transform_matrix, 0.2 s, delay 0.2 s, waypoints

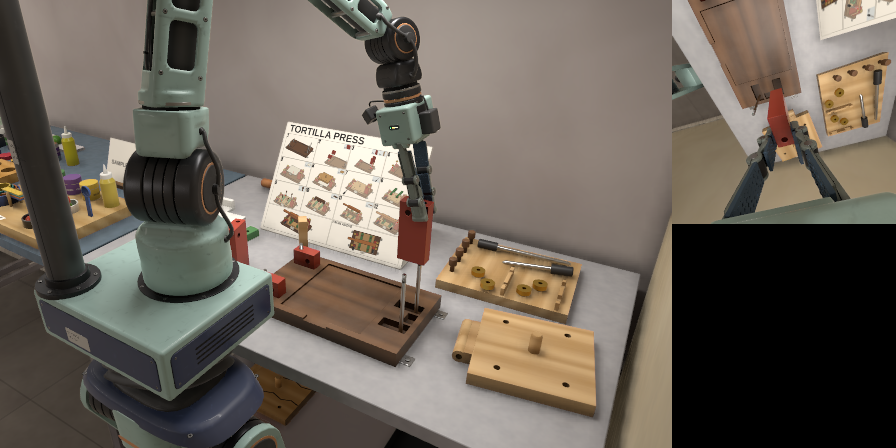R 365 -231 1100, 0 -27 -96, 100 0 0, 25. Base. Camera -441 -556 1500, 75 47 -45, 53 -85 0
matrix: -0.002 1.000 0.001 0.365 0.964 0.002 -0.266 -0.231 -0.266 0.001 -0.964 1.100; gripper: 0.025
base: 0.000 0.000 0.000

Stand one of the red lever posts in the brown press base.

matrix: -0.007 1.000 0.000 0.365 0.964 0.006 -0.267 -0.231 -0.267 -0.001 -0.964 1.086; gripper: 0.000
